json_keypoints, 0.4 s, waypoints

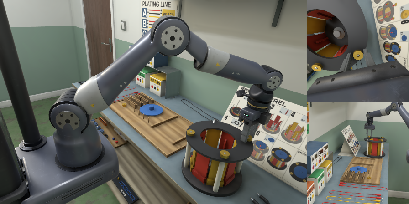R 562 -327 191, 0 0 -100, 100 -5 0, 36. Base. Camera -73 -557 605, 56 70 -45, 79 -61 4
{"arm": {"points": [562.6, -326.5, 311.2, 534.5, -325.2, 191.3, 590.4, -327.9, 191.2]}, "base": [0.0, 0.0, 0.000]}

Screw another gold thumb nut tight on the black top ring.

{"arm": {"points": [561.9, -326.9, 311.7, 553.6, -331.5, 191.6, 571.2, -322.0, 191.7]}, "base": [0.0, -0.1, 0.000]}
